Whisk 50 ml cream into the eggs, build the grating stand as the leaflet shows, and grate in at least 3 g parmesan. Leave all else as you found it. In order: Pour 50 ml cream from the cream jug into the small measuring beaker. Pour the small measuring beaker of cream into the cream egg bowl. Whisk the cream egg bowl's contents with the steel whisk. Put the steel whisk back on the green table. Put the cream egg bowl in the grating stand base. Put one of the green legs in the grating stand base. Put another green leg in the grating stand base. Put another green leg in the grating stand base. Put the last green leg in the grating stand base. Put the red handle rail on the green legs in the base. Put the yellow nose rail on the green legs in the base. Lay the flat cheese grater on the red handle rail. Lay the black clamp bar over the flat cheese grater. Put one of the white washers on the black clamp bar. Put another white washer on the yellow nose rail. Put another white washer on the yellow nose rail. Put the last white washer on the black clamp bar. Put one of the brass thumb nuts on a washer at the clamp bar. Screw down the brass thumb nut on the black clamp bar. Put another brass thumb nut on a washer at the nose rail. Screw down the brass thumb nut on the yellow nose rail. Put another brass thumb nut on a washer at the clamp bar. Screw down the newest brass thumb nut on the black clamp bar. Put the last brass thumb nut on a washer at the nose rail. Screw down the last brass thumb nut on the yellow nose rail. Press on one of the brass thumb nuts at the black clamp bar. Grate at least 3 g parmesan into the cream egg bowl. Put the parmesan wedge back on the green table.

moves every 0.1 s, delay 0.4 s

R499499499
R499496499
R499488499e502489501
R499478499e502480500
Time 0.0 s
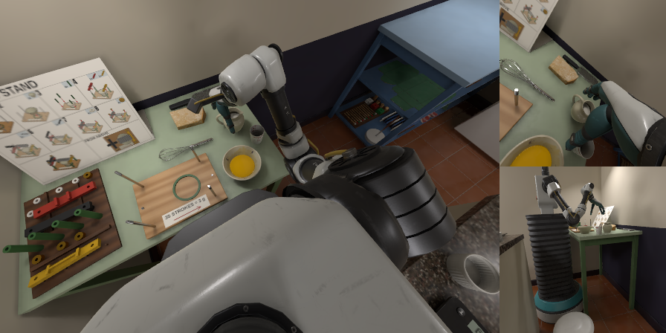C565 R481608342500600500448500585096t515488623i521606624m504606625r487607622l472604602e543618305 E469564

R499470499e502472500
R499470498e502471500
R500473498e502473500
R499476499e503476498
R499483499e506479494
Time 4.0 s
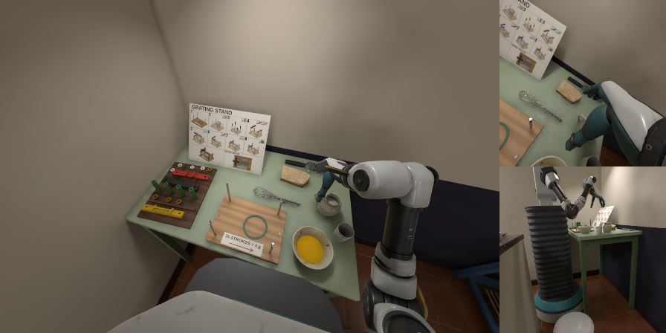C549 R555612332477597512518493598096t515488623i521606624m504606625r487607622l472604602e579624250 E514549

R478478519510500529500
R481475519510501532500
R486472520509503535500
R492470520509505538500
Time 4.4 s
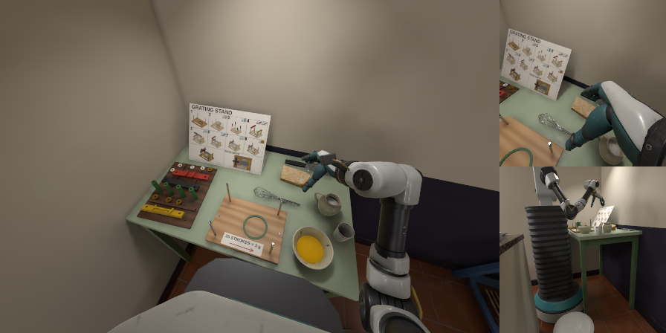C549 R545607339450584522519486597096t515488623i521606624m504606625r487607622l472604602e577626250 E514549

R501467521508507540500
R511468520507508542500
R522469521506510545500
R533473521505512547500
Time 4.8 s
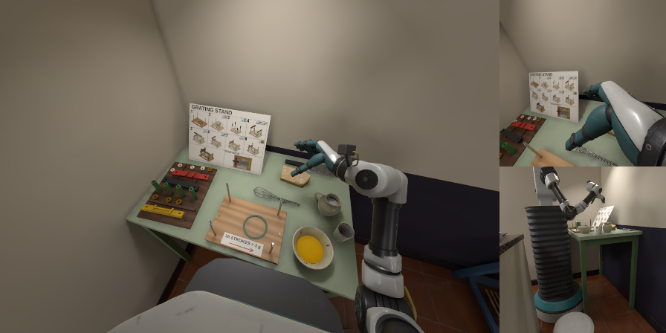C549 R538596347421552532528485595096t515488623i521606624m504606625r487607622l472604602e574627249 E514549

R543477522503514549500
R554481522502515552500
R565485523501515558500
R574489522501515564500
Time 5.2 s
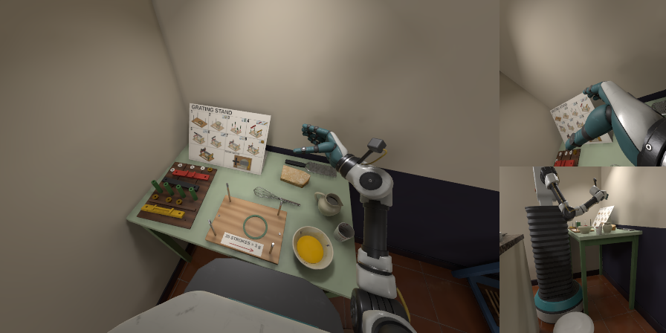C549 R544584354410506543542496591096t515488623i521606624m504606625r487607622l472604602e572628247 E514549

R580493520502513570500
R580498516505511573500
R579503511508510576500
R572509506510508575500
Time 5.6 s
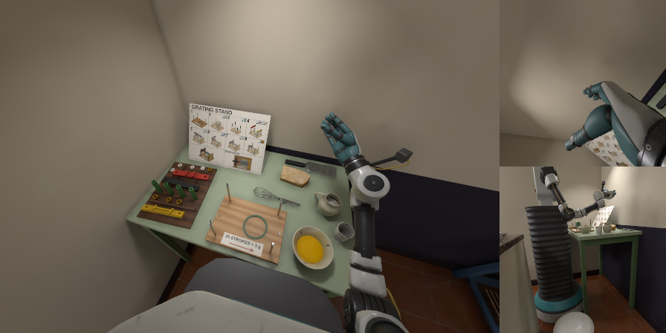C549 R570575365443443558548534581096t515488623i521606624m504606625r487607622l472604602e568629248 E514549

R563514501512507572500
R553520498514506570500
R542526496514506567500
R530530497514506564500
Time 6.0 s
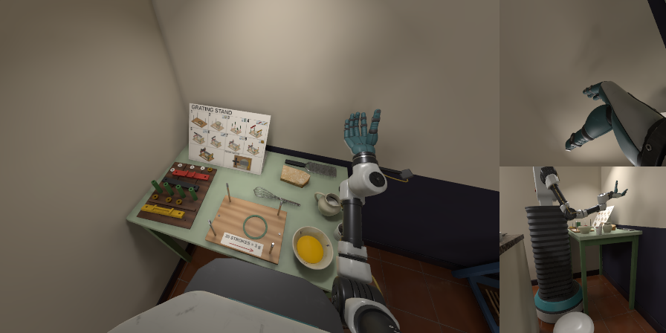C549 R603575369520419555512558581096t515488623i521606624m504606625r487607622l472604602e562628255 E514549

R517533499512505560500
R505535502511505557500
R496535504509504554500
R488533506507504551500
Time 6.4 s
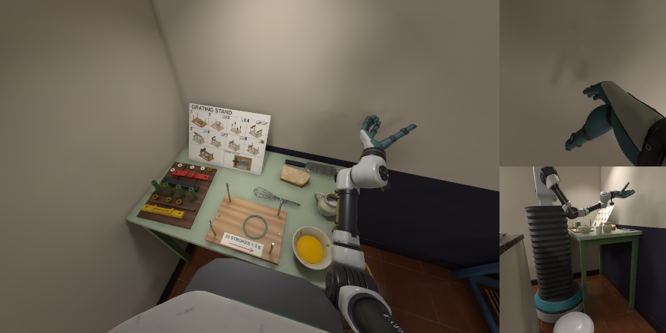C549 R624587368582458540474536590096t515488623i521606624m504606625r487607622l472604602e560626261 E514549

R481531506505503548500
R475528506504503544500
R472524506503502540500
R471518505501502536500
